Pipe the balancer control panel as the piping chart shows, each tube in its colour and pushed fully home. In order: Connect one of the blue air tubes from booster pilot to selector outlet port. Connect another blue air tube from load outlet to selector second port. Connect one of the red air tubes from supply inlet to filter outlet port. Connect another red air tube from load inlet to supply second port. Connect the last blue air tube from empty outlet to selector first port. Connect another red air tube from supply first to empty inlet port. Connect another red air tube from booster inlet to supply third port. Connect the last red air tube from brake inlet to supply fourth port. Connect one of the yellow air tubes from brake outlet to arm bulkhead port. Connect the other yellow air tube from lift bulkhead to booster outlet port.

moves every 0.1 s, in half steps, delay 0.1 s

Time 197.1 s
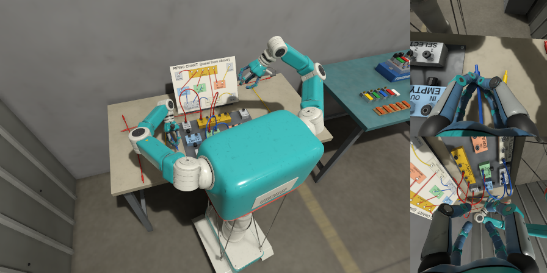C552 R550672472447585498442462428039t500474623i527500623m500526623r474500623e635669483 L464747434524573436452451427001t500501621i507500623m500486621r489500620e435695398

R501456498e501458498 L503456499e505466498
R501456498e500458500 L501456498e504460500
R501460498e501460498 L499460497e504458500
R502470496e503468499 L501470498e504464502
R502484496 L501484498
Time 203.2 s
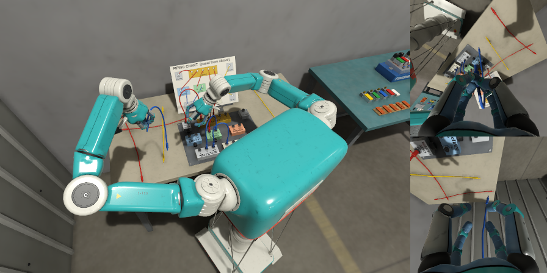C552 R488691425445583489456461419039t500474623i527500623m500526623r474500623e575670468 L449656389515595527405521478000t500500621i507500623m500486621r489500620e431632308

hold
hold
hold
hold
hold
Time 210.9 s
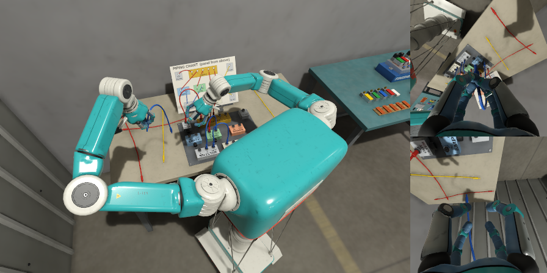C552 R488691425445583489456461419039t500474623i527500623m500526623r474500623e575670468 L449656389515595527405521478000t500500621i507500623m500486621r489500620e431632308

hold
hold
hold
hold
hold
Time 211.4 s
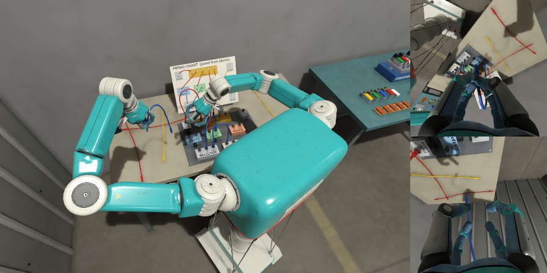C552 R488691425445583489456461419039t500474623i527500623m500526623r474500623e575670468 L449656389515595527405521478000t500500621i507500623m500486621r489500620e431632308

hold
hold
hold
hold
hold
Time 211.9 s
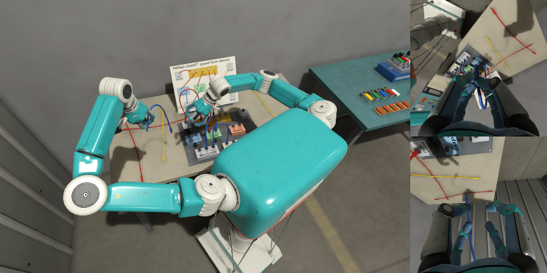C552 R488691425445583489456461419039t500474623i527500623m500526623r474500623e575670468 L449656389515595527405521478000t500500621i507500623m500486621r489500620e431632308

hold
hold
hold
hold
hold
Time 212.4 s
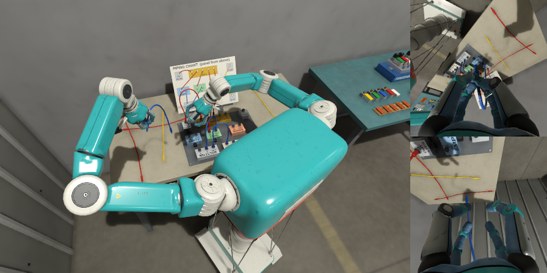C552 R488691425445583489456461419039t500474623i527500623m500526623r474500623e575670468 L449656389515595527405521478000t500500621i507500623m500486621r489500620e431632308

hold
hold
hold
hold
hold
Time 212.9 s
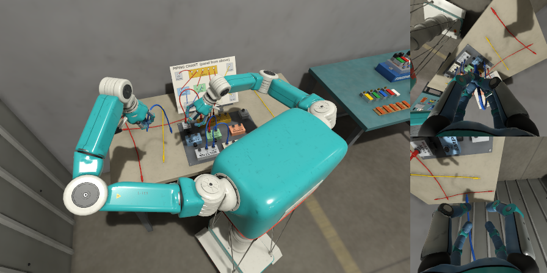C552 R488691425445583489456461419039t500474623i527500623m500526623r474500623e575670468 L449656389515595527405521478000t500500621i507500623m500486621r489500620e431632308

hold
hold
hold
hold
hold
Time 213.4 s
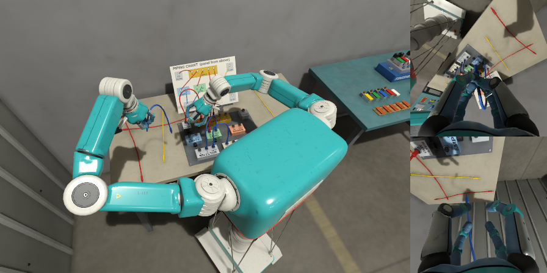C552 R488691425445583489456461419039t500474623i527500623m500526623r474500623e575670468 L449656389515595527405521478000t500500621i507500623m500486621r489500620e431632308

hold
hold
hold
hold
hold
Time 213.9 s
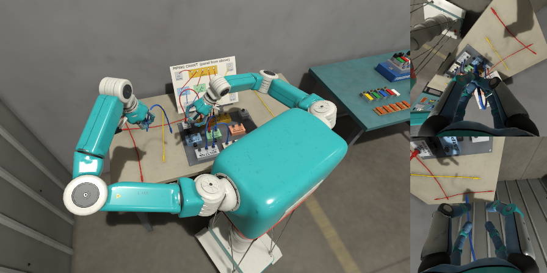C552 R488691425445583489456461419039t500474623i527500623m500526623r474500623e575670468 L449656389515595527405521478000t500500621i507500623m500486621r489500620e431632308

hold
hold
hold
hold
hold
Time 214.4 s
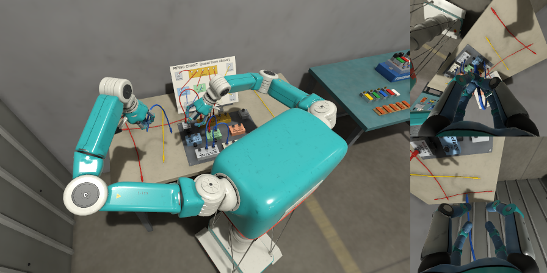C552 R488691425445583489456461419039t500474623i527500623m500526623r474500623e575670468 L449656389515595527405521478000t500500621i507500623m500486621r489500620e431632308

hold
hold
hold
hold
hold
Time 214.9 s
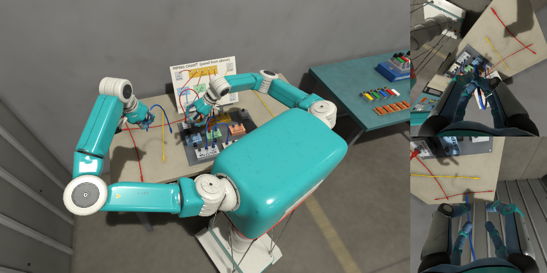C552 R488691425445583489456461419039t500474623i527500623m500526623r474500623e575670468 L449656389515595527405521478000t500500621i507500623m500486621r489500620e431632308

hold
hold
hold
hold
hold
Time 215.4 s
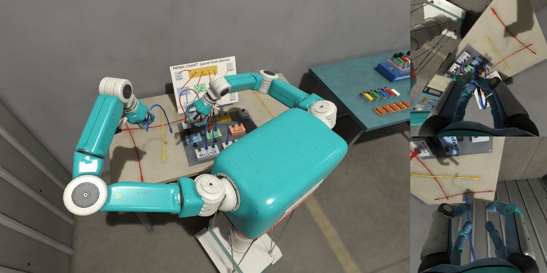C552 R488691425445583489456461419039t500474623i527500623m500526623r474500623e575670468 L449656389515595527405521478000t500500621i507500623m500486621r489500620e431632308

hold
hold
hold
hold
hold
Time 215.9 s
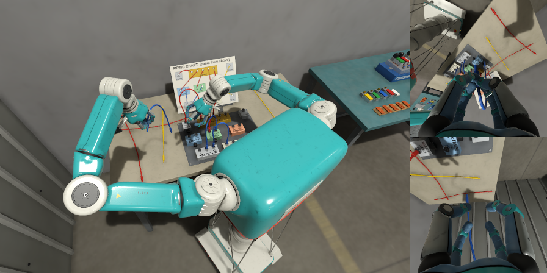C552 R488691425445583489456461419039t500474623i527500623m500526623r474500623e575670468 L449656389515595527405521478000t500500621i507500623m500486621r489500620e431632308

hold
hold
hold
hold
R498500499t500501500i499500500m500499500r501500500
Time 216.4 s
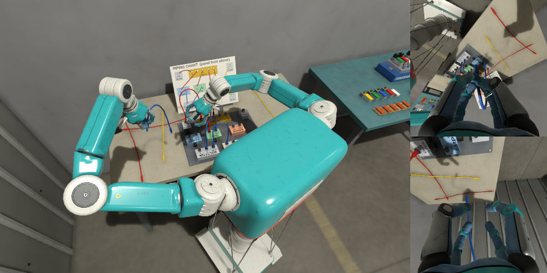C552 R488691425445583489456461419039t500474623i527500623m500526623r474500623e575670468 L449656389515595527405521478000t500500621i507500623m500486621r489500620e431632308

R488514503503502500500t500503499i496500499m500495499r504500499
R476532509504504501500t500511496i485500494m500484494r516500494
R462548514509506502500t500503499i495500498m500495498r505500498
R454560518510506503500t500509497i487500495m500487495r513500495
R447562518510506503500t500495502i506500503m500507503r493500503
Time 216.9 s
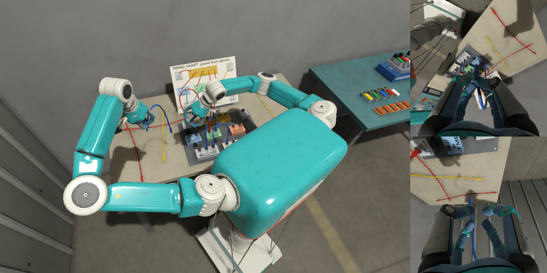C552 R482700428445583495454464419022t500481621i518500620m500517620r483500620e571674464 L449656389515595527405521478000t500500621i507500623m500486621r489500620e431632308

R443560517509506502500
R436550510507506500500
R434540501506504502500t500498501
R448522496
R468506493
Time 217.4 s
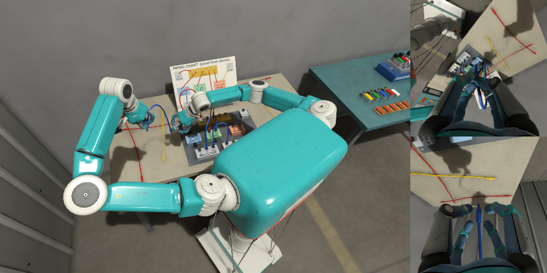C552 R465714431444583503451469419033t500476623i523500623m500523623r477500623e561678455 L448656389515595527405521478000t500500621i507500623m500486621r489500620e431632308

R486498495
hold
hold
hold
hold
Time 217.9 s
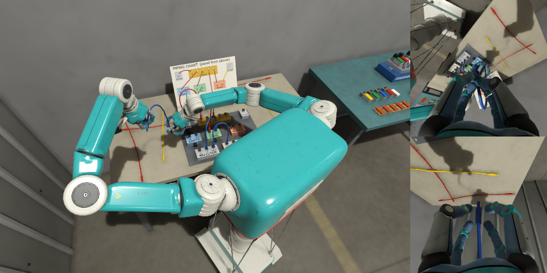C552 R462715431444583503451469418033t500477623i523500623m500523623r477500623e560677454 L449656389515595527405521478000t500500621i507500623m500486621r489500620e431632308

hold
hold
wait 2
Rt500503500i498500500m500497500r503500500
Rt500505500i496500500m500495500r504500500
Rr504500500
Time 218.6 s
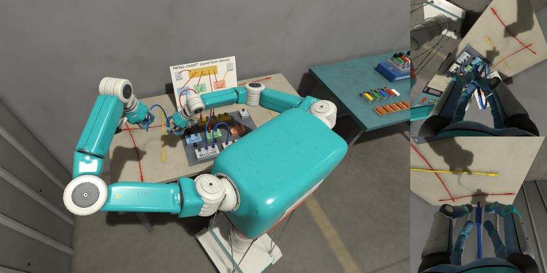C552 R462715431444583503451469419030t500478623i523500623m500522623r478500623e560677454 L448656389515595527405521478000t500500621i507500623m500486621r489500620e431632308

Rt500505500i496500500m500495500r505500500
Rt500505500i496500500m500495500r505500500
Rt500505500i496500500m500495500r505500500
Rt500505500i496500500m500495500r505500500
Rt500505500i496500500m500495500r505500500
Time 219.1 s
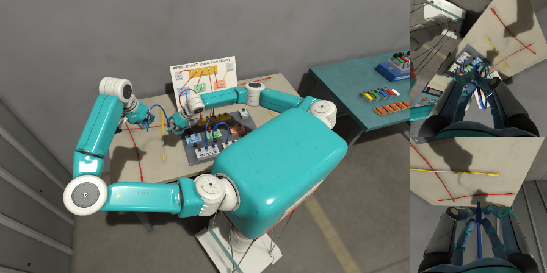C552 R462715431444583503451469419015t500486623i517500623m500515623r484500623e560677454 L449656389515595527405521478000t500500621i507500623m500486621r489500620e431632308

Rt500505500i496500500m500495500r505500500
Rt500505500i496500500r505500500
Rt500500499i495500500m500499499r500500499
Rt500499499i495500500r500500499
Ri495500500
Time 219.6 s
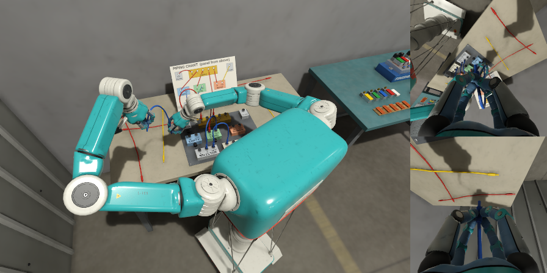C552 R462715431444583503451469419010t500490623i511500623m500513624r487500624e560677454 L449656389515595527405521478000t500500621i507500623m500486621r489500620e431632308

Rt500504498i495500497m500492496r507500497
Rt500515491i480500486m500477486r523500486
Rt500524483i469500472m500466472r534500472
Rt500525480i466500467m500463466r537500466
Rt500523482i468500470
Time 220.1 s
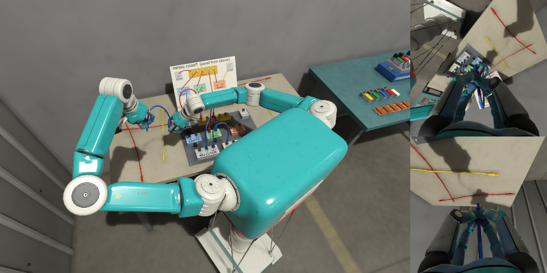C552 R462715431444583503451469419003t500493621i507500621m500510622r489500622e560677454 L449656389515595527405521478000t500500621i507500623m500486621r489500620e431632308

Rr536500467
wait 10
Ri469501472r536501467
hold
hold
hold
hold
hold
hold
hold
Ri469501472m500463466r537501467
Rt500522483i469501473r537501467
Ri469501472m500463465r537501466
Ri469501472r536501466
Ri469501472r536501466
Ri469501472r536501466
Ri469502473r537501466
Ri469502473r537501466
Ri469502473r537501466
Ri469502473r537502466
Ri469502473r537502466
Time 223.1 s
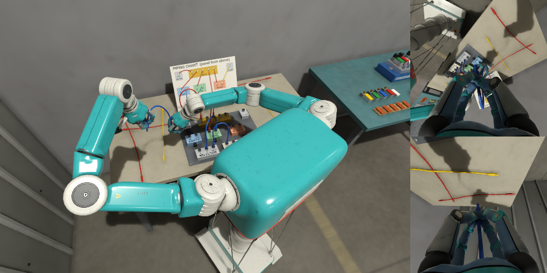C552 R462715431444583503451469419003t500493621i507500621m500510622r489500622e560677454 L449656389515595527405521478000t500500621i507500623m500486621r489500620e431632308

R507494498501504498500i469502473r537502466 L503502502
R531486495499516494500i469502473r537502466 L508524516506504499500
R559478494498530493500i469502473r537502466 L515552533508510499500
R586470491494542491500i470502473r537502466 L522578551511516498500
R601466488491552488500i470502473r537502466 L525592563512518497500
R598476488490556487500i470502473r537502466 L526600566514518495500
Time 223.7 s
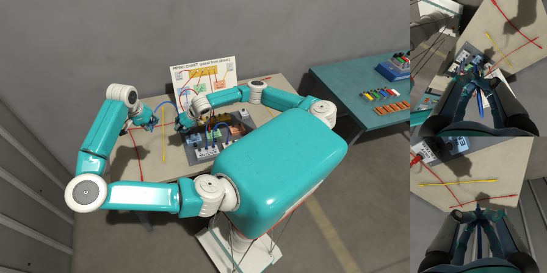C552 R477710429451586514431470434003t500493621i507500621m500510622r489500622e565677459 L452669398518593531404523488000t500500621i507500623m500486621r489500620e428639314

R587494490490558487500i470502473r537502466 L526600566516518495500t500481485i469500473m500527480r525500481e488552543
R569520491488558489500i470502473m500463464r537502466 L526600566516518495500t500479482i466500468m500530476r528500477e491554546
R552548491487558490500i470502473r537502465 L526600566514518495500t500477480i464500464m500533473r530500474e495556551
R530576493486558492500i470502474r537502466 L526600566514518495500
R515598496485558494500i470502474r537502466 L526600566515516493500
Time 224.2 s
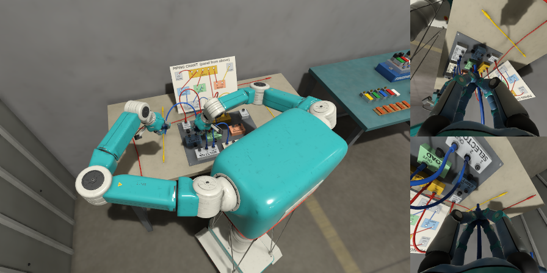C552 R496716428469592525405473482003t500493621i507500621m500510622r489500622e567686457 L459696417529587539405529507000t500499620i507500623m500486621r489500620e426655327

R505612496485556497500i470502474r537502466 L526598566513516492500
R501610498488548499500i470502474r537502466e509558467 L528596566513518492500
R500580500493530500500i470503474r537502466 L537592567513518492500
R499546502497512500500i470503474r537502465 L548586570512518491500
R500518500i470503474r537502465 L562574571512516491500
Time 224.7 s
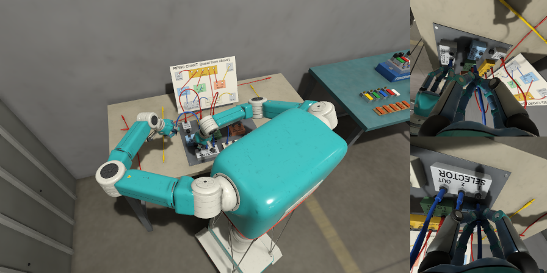C552 R497742428482595525406476524003t500493621i507500621m500510622r489500622e568699450 L467723436543579543410534527000t500499620i507500623m500486621r490500620e431675344

Ri470503474r537502465 L575562570512516491500
R501496498t500523482i468500469m500464467r536500468 L586554569510516490500
L584546562510514490500e559546568
L554538538506508495500
L523530517
